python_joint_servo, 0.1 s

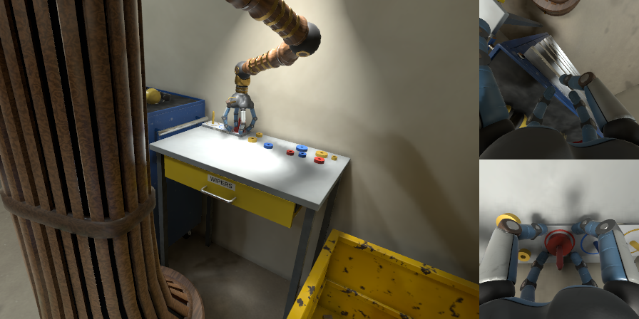R joints 37 72 -109 83 73 -70 23, 707 -181 894, 0 0 -100, 87 50 0, 77, tips 0 -45 178, 46 0 178, 0 51 179, -50 0 179. L joints 86 78 -115 141 63 -84 51, 398 339 1033, 0 0 -100, -99 14 0, 20, tips 0 14 179, 140 0 161, 0 -26 179, -45 0 179. Torso joints 511. Base. Camera -623 -560 1342, 88 24 -41, 30 -95 8
right.servo_j([0.644, 1.249, -1.907, 1.454, 1.268, -1.216, 0.396])
right.gripper.move(0.077)
right.move_thumb(0.000, -0.045, 0.178)
right.move_index(0.046, 0.000, 0.178)
right.move_middle(0.000, 0.051, 0.179)
right.move_ring(-0.050, 0.000, 0.179)
left.servo_j([1.494, 1.353, -2.005, 2.454, 1.092, -1.474, 0.891])
left.gripper.move(0.020)
left.move_thumb(0.000, 0.014, 0.179)
left.move_index(0.140, 0.000, 0.161)
left.move_middle(0.000, -0.026, 0.179)
left.move_ring(-0.045, 0.000, 0.179)
torso.move(0.511)
base.move(0.000, 0.000, 0.000)

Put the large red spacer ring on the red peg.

right.servo_j([0.645, 1.251, -1.906, 1.457, 1.269, -1.218, 0.396])
right.gripper.move(0.075)
right.move_index(0.045, 0.000, 0.178)
right.move_middle(0.000, 0.049, 0.179)
right.move_ring(-0.047, 0.000, 0.179)
left.move_middle(0.000, -0.025, 0.179)
left.move_ring(-0.045, 0.000, 0.180)
